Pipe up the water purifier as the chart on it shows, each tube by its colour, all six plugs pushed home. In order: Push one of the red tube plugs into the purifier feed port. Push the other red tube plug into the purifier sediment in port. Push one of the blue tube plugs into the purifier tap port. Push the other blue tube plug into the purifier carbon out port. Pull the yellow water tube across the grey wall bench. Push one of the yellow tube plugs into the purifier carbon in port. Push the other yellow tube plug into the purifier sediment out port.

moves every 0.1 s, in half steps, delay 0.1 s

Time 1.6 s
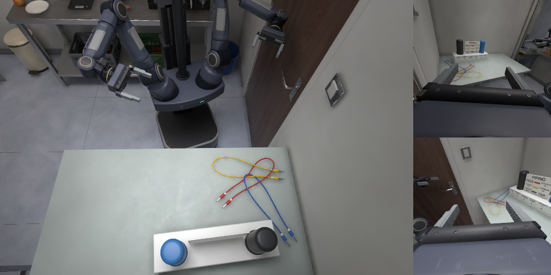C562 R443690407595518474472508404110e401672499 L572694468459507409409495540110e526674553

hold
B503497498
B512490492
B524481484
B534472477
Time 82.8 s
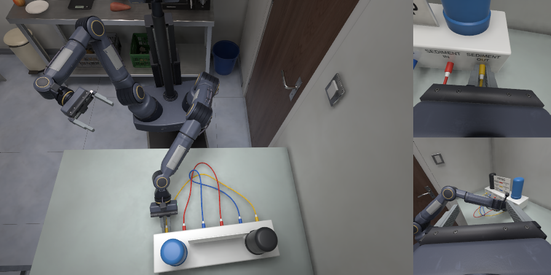C562 R408690372589518459457508410110e382672469 L464775282510559420401500488013e496711390

L501498509
hold
L500496507
hold
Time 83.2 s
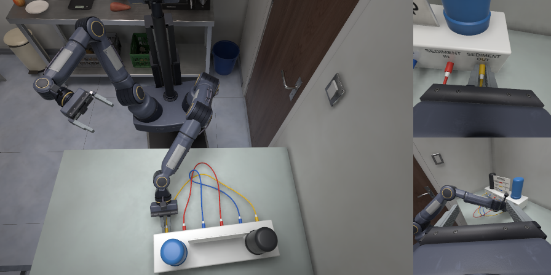C562 R408690371589518459457508410110e382672469 L464776282509558419401500488013e496710390

L500496507500500500518
hold
hold
hold
hold
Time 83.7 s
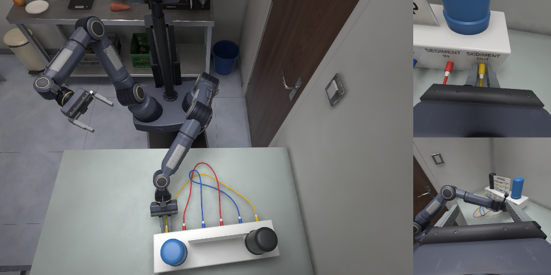C562 R408690372589518459457508410110e382672470 L463775282509558419401500489027e496709390

hold
L501496506
L499472526e499470517
L498446548e504442535
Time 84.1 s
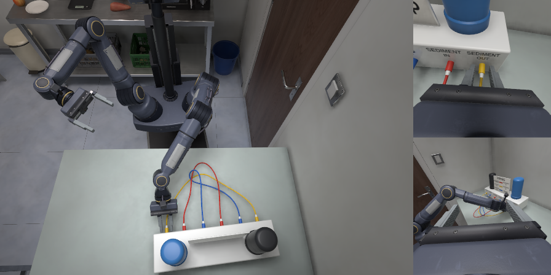C562 R408690371589518459457508410110e382672469 L463775283509558419401500488031e496709391

L508428565
L525426574
L544426574
L555432572
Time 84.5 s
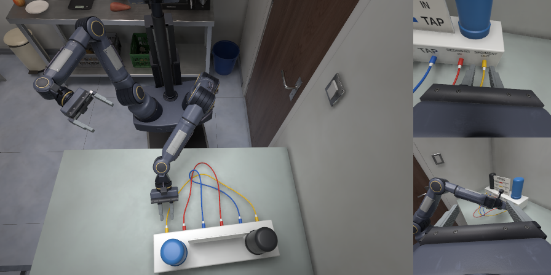C562 R408690371589518459457508410110e382672469 L465762295509557419401500488031e500694401

L563432572
L562434570
L563436567
L562438565
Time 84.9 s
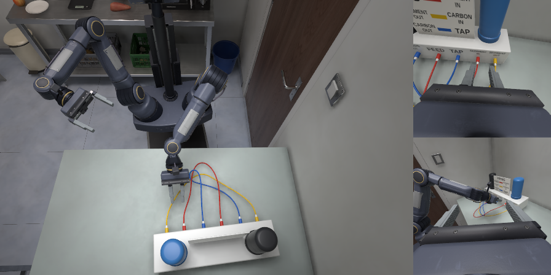C562 R408690371589518459457508410110e382672469 L479746311509557419401500489031e515678419

L553444557
L540458544
L521478524
hold
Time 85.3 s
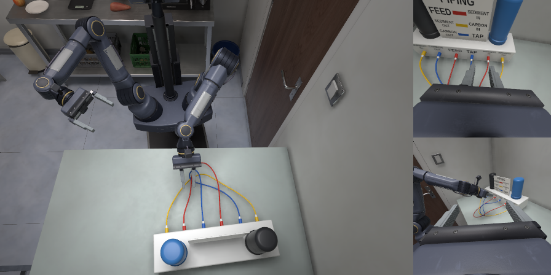C562 R408690372589518459457508410110e382672469 L489736321509558419401500489031e522673431

hold
hold
hold
hold
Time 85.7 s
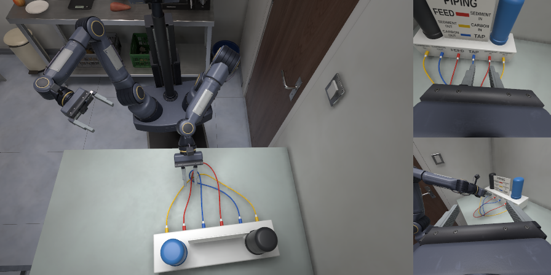C562 R408690371589518459457508410110e382672469 L489736322509558419401500488031e522673431

hold
hold
hold
hold
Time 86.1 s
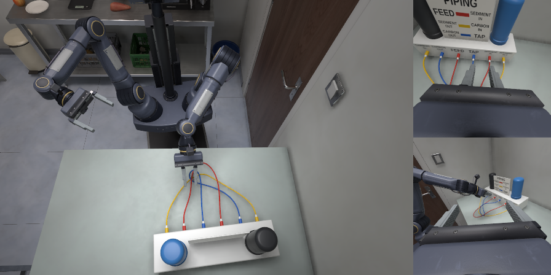C562 R408690371589518459457508410110e382672469 L489736322509558419401500488031e522673431

hold
hold
